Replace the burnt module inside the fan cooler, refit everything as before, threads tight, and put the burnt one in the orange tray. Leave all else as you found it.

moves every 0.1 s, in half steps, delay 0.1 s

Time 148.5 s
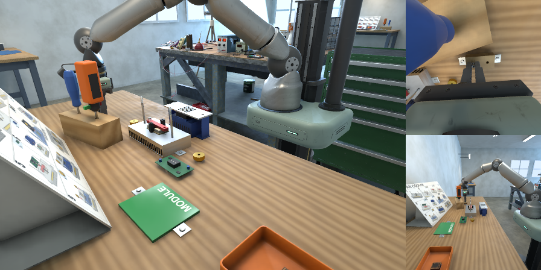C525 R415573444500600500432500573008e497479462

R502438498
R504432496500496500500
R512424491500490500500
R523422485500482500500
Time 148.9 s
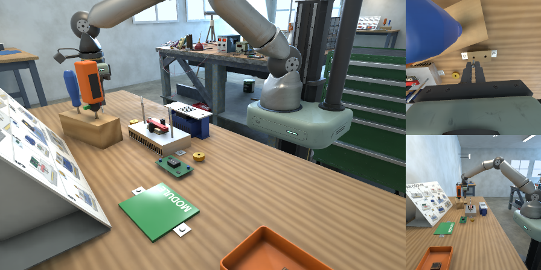C525 R416560443500600500431500573008e500475463

R537424476502472500500
R550430466502460500500
R566438453500448498500
R578446447500440498500
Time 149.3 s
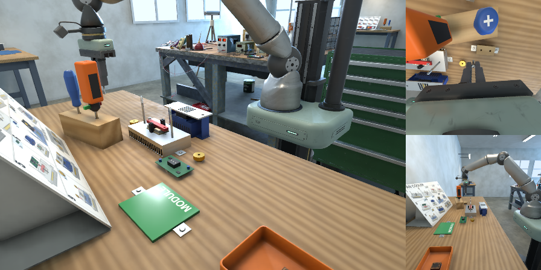C525 R424543438499600500417499556008e509466463

R585450444500434500500
R587454442500432500500
R581462444500436498500
R576470447500440498500
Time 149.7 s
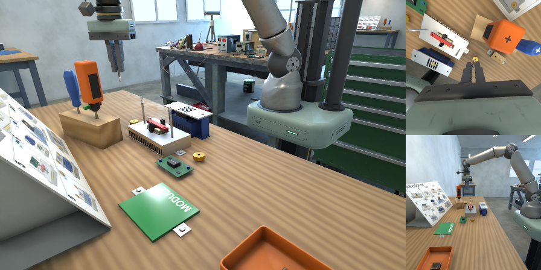C525 R442532425499600500400499510008e522456464

R570482451500444500500
R566494455500450500500
R558508459500456498500
R550518464500460500500
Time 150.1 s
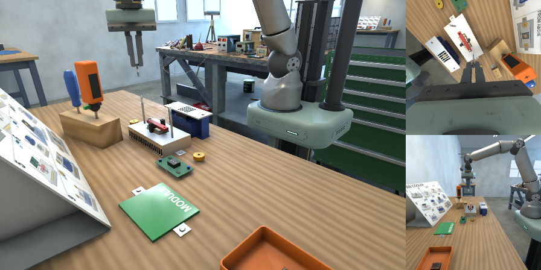C525 R458528414500600500406500467008e532451464

R543532470500464500500
R539544474500470500500
R531558479500476500500
R525568483500480500500
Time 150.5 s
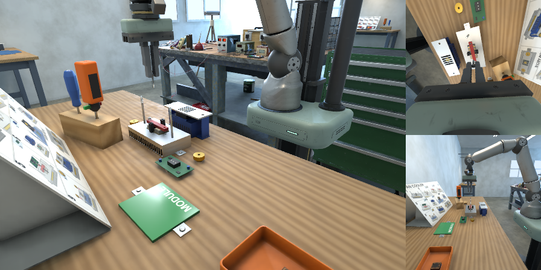C525 R468534407499600500419500442008e534450463

R517576489500486498500
R510578492498492500500
R506566496498496500500
R502546498
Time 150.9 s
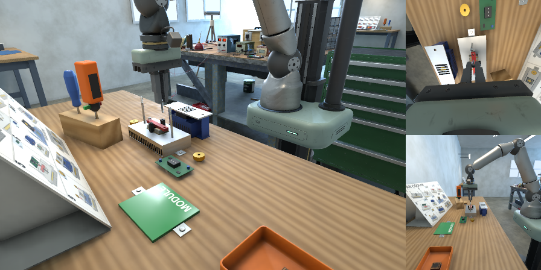C525 R472551404500600500426500433008e531452460

R500524500
hold
hold
R498500500
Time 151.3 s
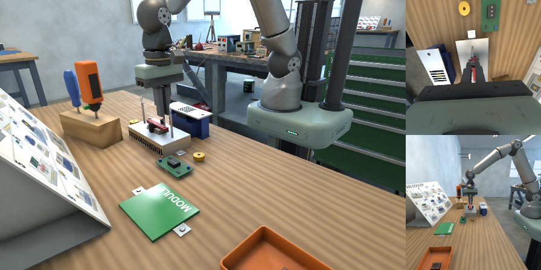C525 R472557404500600500426500432008e528454459

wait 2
R500502500
R500508500
R498512500
R498512500
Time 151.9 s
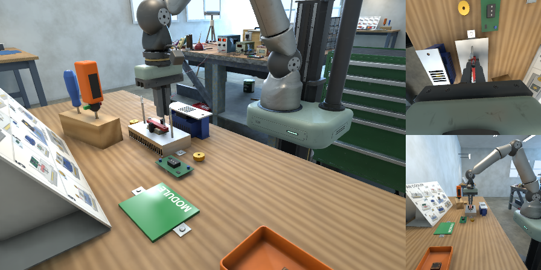C525 R472558404500600500426500432008e528454459

R500510500
R500510500
R500512500
R500512500
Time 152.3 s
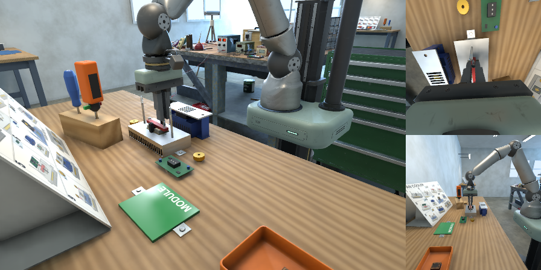C525 R472560404500600500426500432008e527455459

R502510500
R502510500
R500512500
R500512500
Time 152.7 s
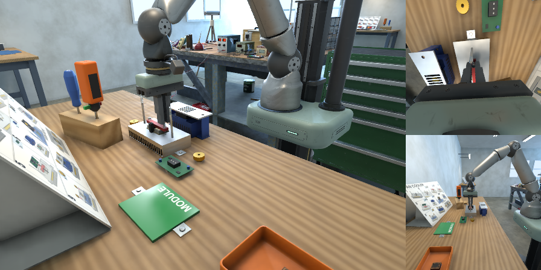C525 R472563404500600500426500432008e526455458

R500512500
R500510500
hold
hold
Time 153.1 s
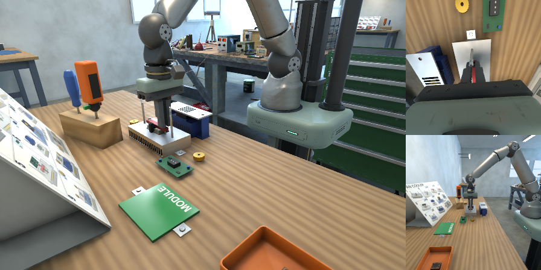C525 R472566404500600500426500432008e525456457

R498500500500500500519
hold
hold
hold
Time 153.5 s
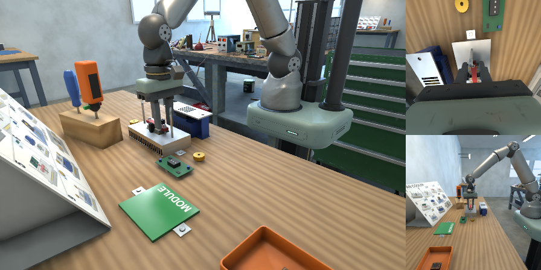C525 R472566404500600500426500432027e525456457

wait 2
R500470500500500500539
R500436500
R496412502498504500500
R490404506498510498500
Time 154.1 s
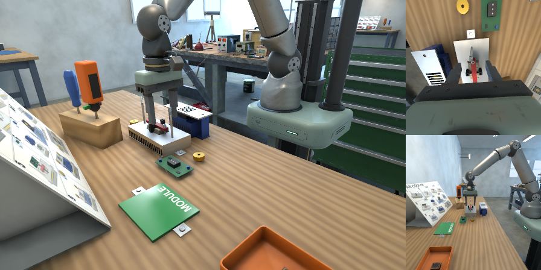C525 R472559404500600500426500432066e528454459

R484404509494518494500
R477412513490524494500
R469426517488530491500
R463434520486538489500
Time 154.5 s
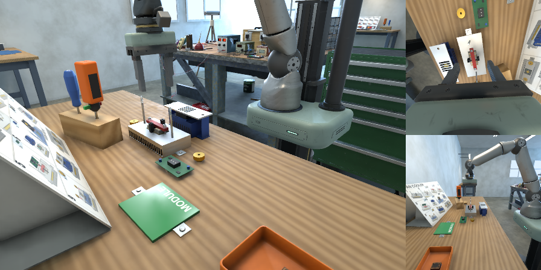C525 R468536406503600494417499445066e533450464

R453448524480546491500
R445456528476552493500
R437466531472560493500
R426476533470566495500
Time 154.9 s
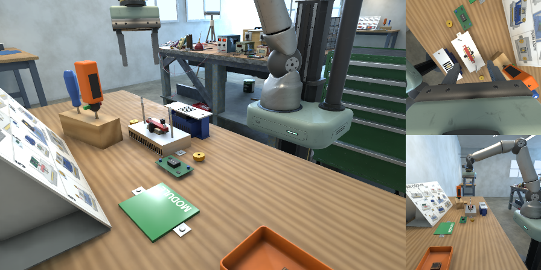C525 R458525411505598479404499474066e533450468

R420486537468570501500
R420498539468570505500
R428516535472562507500
R439534529478552509500
